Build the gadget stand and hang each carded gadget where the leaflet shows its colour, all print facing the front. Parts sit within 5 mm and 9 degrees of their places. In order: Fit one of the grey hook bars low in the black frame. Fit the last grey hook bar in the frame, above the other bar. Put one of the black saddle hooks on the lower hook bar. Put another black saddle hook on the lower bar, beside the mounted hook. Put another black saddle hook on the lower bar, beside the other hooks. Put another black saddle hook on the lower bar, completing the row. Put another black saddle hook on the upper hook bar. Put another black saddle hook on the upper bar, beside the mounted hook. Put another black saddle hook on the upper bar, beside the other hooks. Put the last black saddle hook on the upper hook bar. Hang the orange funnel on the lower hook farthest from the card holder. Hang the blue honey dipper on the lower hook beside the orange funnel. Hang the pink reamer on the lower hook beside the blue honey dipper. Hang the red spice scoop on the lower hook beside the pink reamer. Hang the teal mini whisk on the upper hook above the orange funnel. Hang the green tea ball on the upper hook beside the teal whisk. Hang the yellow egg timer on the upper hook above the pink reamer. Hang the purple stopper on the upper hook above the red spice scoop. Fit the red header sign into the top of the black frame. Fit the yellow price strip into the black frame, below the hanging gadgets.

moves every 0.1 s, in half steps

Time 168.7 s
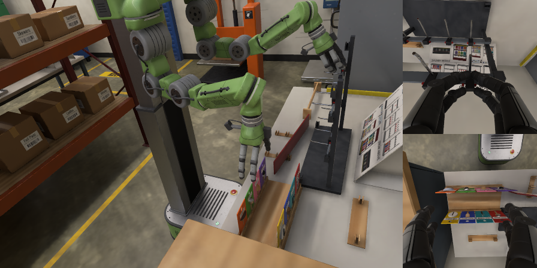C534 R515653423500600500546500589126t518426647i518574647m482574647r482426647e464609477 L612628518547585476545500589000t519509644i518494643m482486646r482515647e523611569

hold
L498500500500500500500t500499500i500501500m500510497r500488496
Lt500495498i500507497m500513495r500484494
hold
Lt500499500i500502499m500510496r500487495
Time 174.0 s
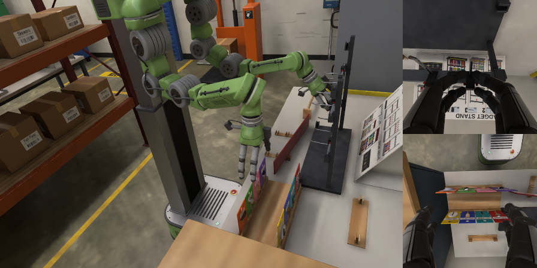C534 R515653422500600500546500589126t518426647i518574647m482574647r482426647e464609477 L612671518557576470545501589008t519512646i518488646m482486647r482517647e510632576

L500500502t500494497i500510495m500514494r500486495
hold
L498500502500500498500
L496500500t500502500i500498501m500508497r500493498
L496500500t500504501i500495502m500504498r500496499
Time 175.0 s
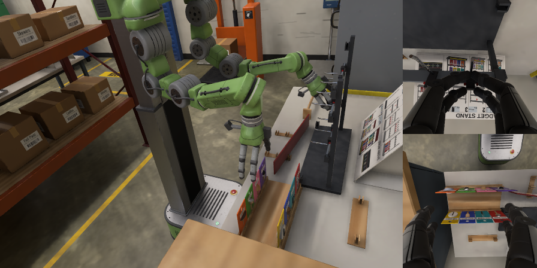C534 R515653423500600500546500589126t518426647i518574647m482574647r482426647e464609477 L612671517558576471545500589000t519508644i518495643m482488646r482515646e510632576

Lt500502501i500497501m500506498r500493498
Lt500504502i500495502m500504499r500496499
Li500495502
Lt500499500i500500501m500507497r500492497
Lt500495498i500507498m500513495r500487495
Li500507497r500486495
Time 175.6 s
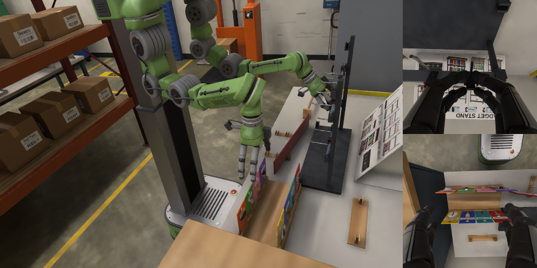C534 R515653422500600500546500589126t518426647i518574647m482574647r482426647e464609477 L612671517558576471545500589001t519509645i518492644m482487646r482516646e510632576

Lm500512495
L498500500502500502500t500501500i500499500m500508497r500491497
L496500498t500504502i500495502m500503499r500496499
hold
L498500498t500499500i500501500m500508497r500490497
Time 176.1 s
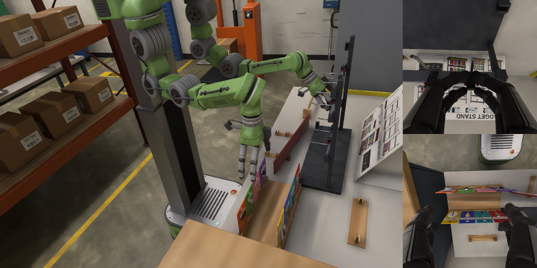C534 R515653423500600500546500589126t518426647i518574647m482574647r482426647e464609477 L612671517558577471545500589004t519511646i518491645m482488646r482517647e510632576

Lt500495498i500507497m500512495r500486495
hold
Lt500497498i500504498
hold
L498500502
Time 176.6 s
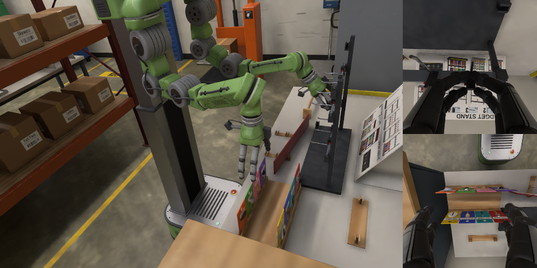C534 R515653423500600500546500589126t518426647i518574647m482574647r482426647e464609477 L612671517557577471545500589000t519508644i518495643m482488646r482516646e510632576

L500500504
hold
L500498504
hold
Lt500501500i500499500m500508497r500491497
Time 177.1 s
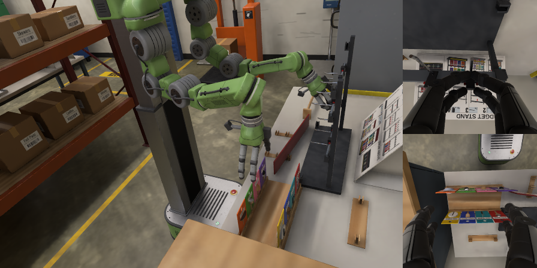C534 R515653422500600500546500589126t518426647i518574647m482574647r482426647e464609477 L612671517557577471545500589000t519508644i518495643m482488646r482515646e510632576

Lt500502501i500498501m500506498r500493498
Lt500503501i500496501m500505498r500494498
Lt500506502i500492502m500499499r500499499
Lt500509502i500488503m500494500r500504500
Lt500509501i500489502m500493500r500505500
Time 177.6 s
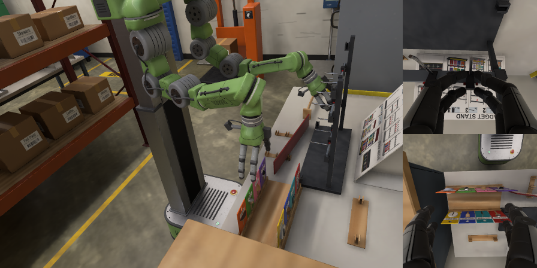C534 R515653422500600500546500589126t518426647i518574647m482574647r482426647e464609477 L612671517557577471545500589015t519516646i518485646m482484646r482517646e510632576

Lt500506501m500493501r500505501
L498498500m500497500r500503500
Lm500499500r500501500
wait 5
L498498500
hold
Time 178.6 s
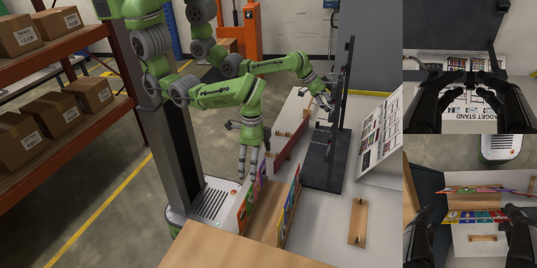C534 R515653422500600500546500589126t518426647i518574647m482574647r482426647e464609477 L612671517557577471545500589024t519520647i518480646m482480646r482520646e510632576

hold
L501498506
L501496508
hold
hold
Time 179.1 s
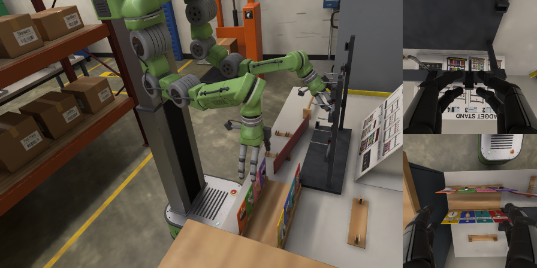C534 R515653422500600500546500589126t518426647i518574647m482574647r482426647e464609477 L612671518557577471545500589024t519520647i518480646m482480646r482520646e510632576

L500498502
hold
Lt500497500i500502500m500502500r500498500
L498500502t500494500i500504500m500504500r500495500
L498502502
Lt500495500i500504500m500504500r500495500
Lt500495500i500504500m500504500r500495500
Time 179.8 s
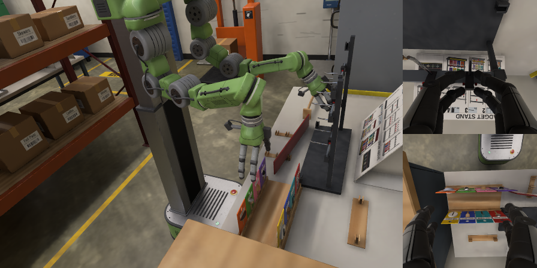C534 R515653422500600500546500589126t518426647i518574647m482574647r482426647e464609477 L612671518557577471545500589013t519514647i518484646m482484646r482515647e510632576

Li500504500m500504500r500495500
Lt500499500i500501500m500501500r500499500
Lt500497498i500504498m500506497r500494497
Lt500494497i500509496m500511496r500489495
Lt500492496i500511495m500513494r500487494
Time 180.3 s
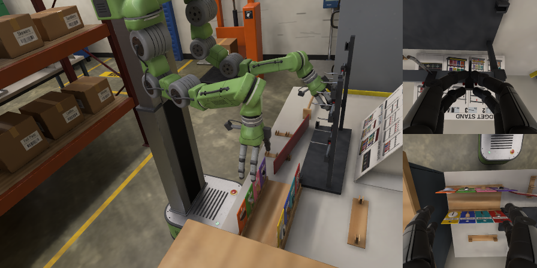C534 R515653422500600500546500589126t518426647i518574647m482574647r482426647e464609477 L612671518557577471545500589000t519507645i518492644m482485646r482513646e510632576

Lm500513495
Lt500500499i500501500m500509497r500492497
Lt500508501i500493502m500501499r500500499
Lt500513503i500488504m500495501r500506501
Lt500512503i500488503m500494501r500507501
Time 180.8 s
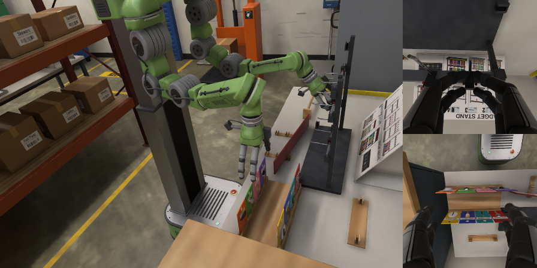C534 R515653422500600500546500589126t518426647i518574647m482574647r482426647e464609477 L612671518557577471545500589014t519515646i518486646m482484646r482516646e510632576

Lm500494501r500507501
Lr500504500
Lt500501500i500498500m500499500r500501500
hold
hold
R496500500500490500500t500505500i500495500m500495500r500505500 L485480508
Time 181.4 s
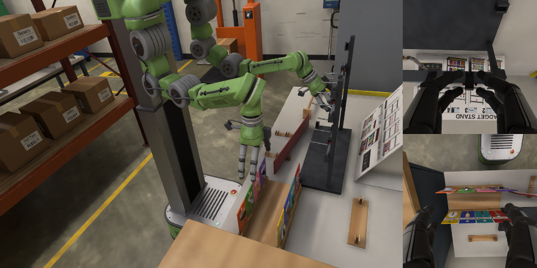C534 R515653422500600500545500589126t518426647i518574647m482574647r482426647e464609477 L612671518557577471545500589024t519520647i518480647m482480647r482520647e510632576

R494502499500480500500t500511500i500490500m500490500r500510500 L474464519
R490504497500470500500t500512500i500489500m500489500r500511500 L480466540
R486506495500460500500t500510500i500489500m500489500r500511500e496506500 L495474564
R485504492500454500500t500506500i500489500m500489500r500511500e496506498 L516482592
R485506490500454500500t500505500i500489500m500489500r500511500e494504497 L530490614
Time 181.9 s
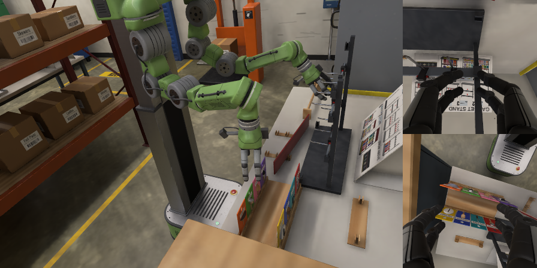C534 R512654420500600500512500599099t518442647i518556647m482556647r482444647e463609477 L611664534557577471545500589024t519520647i518480647m482480647r482520647e506632582

R485506488500454500500t500505500i500489500m500489500r500511500e494504497 L537492625
R483506488498452500500t500506500i500489500m500489500r500511500e494506495 L537494631
R479504486498452500500t500507500i500489500m500489500r500511500 L537494631
R478504484500454500500t500508500i500489500m500489500r500511500 L535492630
R478504482500454500500t500509500i500489500m500489500r500511500e497504490 L535492630e516494516
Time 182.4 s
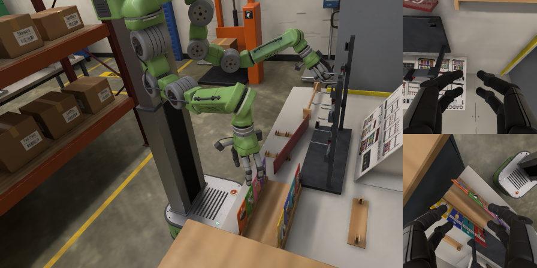C534 R508656416500600500468500595072t518452647i518540647m482540647r482460647e461610476 L621662569557576471545500589024t519520647i518480647m482480647r482520647e510631590

R478502480500452500500t500509500i500488500m500488500r500512500e497504492 L535492630
R478504480500452500500t500509500i500488500m500488500r500512500 L527488629
R476502479498454500500t500509500i500487500m500487500r500513500 L511484626
R476504479500454500500t500512500i500487500m500487500r500513500e495502493 L478488618
R476506479500454500500t500512500i500494500m500494500r500506500e497504492 L448490609
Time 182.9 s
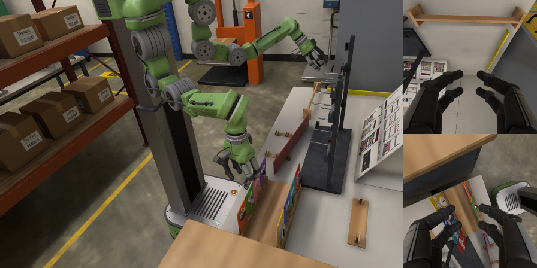C534 R502658410500600500430499571039t518468647i518522647m482522647r482478647e460610473 L623659603557577471545500589024t519520647i518480647m482480647r482520647e515628600

R478518480500456500500t500513499i500494499m500494499r500506499e497508492 L438496596
R482532482500460500500t500510499i500498499m500498499r500502499 L443496581
R489546489500468500500t500507498i500486496m500486496r500514496 L458500560
R495550493498478500500t500501500i500498500m500498500r500502500 L472500541
R498546496498486500500t500501500i500499500m500499500r500501500 L486502523
